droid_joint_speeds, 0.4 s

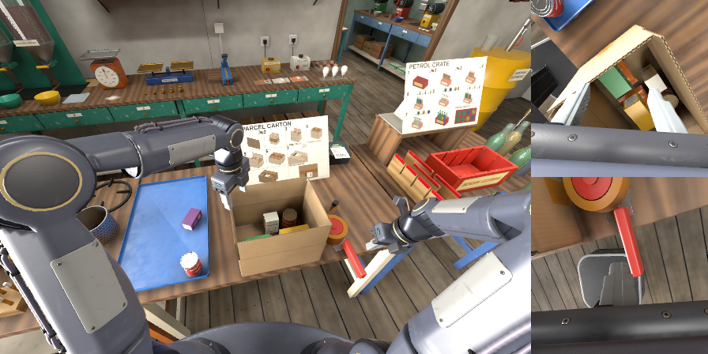R joints 1 16 -32 119 16 38 -44, 372 -326 973, 17 26 -95, 0 -96 -26, 0. L joints -17 29 8 90 -23 70 95, 467 88 1097, 1 -2 -100, 88 -48 1, 68. Torso joints 577. Base. Head 0 45. Camera 54 -1 1594, 71 0 -71, 0 -100 0

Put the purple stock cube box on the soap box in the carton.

[0.00, 0.00, 0.00, 0.00, 0.00, 0.00, 0.00, 1.00, 0.68, 0.06, 0.08, -0.16, -0.13, -0.06, -1.86, 0.38, 0.000, 0.000, 0.000, 0.000, 0.00, 0.00]
